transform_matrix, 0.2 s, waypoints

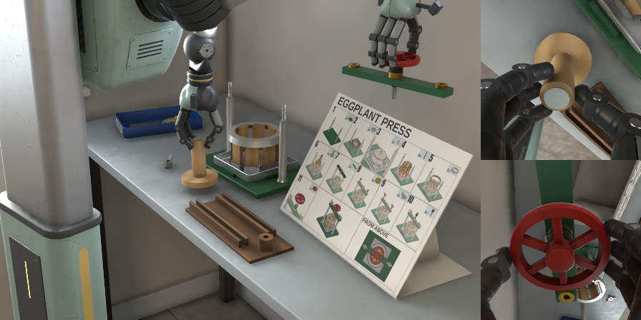R 582 -323 363, 0 1 -100, -100 0 0, 93, tips 0 -57 145, 23 48 146, 0 54 146, -23 50 147. L 336 54 128, -2 4 -100, 51 -86 -4, 29, tips 0 21 145, 23 -16 145, 0 -26 147, -23 -15 145. Base. Camera -758 -1177 780, 65 65 -39, 71 -71 0
right matrix: -0.002 -1.000 -0.002 0.582 -1.000 0.002 0.005 -0.323 -0.005 0.002 -1.000 0.363; gripper: 0.093; thumb: 0.000 -0.057 0.145; index: 0.023 0.048 0.146; middle: 0.000 0.054 0.146; ring: -0.023 0.050 0.147
left matrix: 0.858 0.514 -0.015 0.336 0.514 -0.857 0.037 0.054 0.006 -0.040 -0.999 0.128; gripper: 0.029; thumb: 0.000 0.021 0.145; index: 0.023 -0.016 0.145; middle: 0.000 -0.026 0.147; ring: -0.023 -0.015 0.145
base: 0.000 0.000 0.000

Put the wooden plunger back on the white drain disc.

right matrix: -0.002 -1.000 -0.001 0.582 -1.000 0.002 0.006 -0.322 -0.006 0.001 -1.000 0.367; gripper: 0.078; thumb: 0.000 -0.018 0.141; index: 0.023 0.028 0.145; middle: 0.000 0.033 0.145; ring: -0.023 0.030 0.146
left matrix: 0.858 0.514 -0.015 0.335 0.514 -0.857 0.037 0.054 0.006 -0.039 -0.999 0.129; gripper: 0.014; thumb: 0.000 0.016 0.144; index: 0.023 -0.017 0.145; middle: 0.000 -0.014 0.144; ring: -0.023 -0.016 0.145
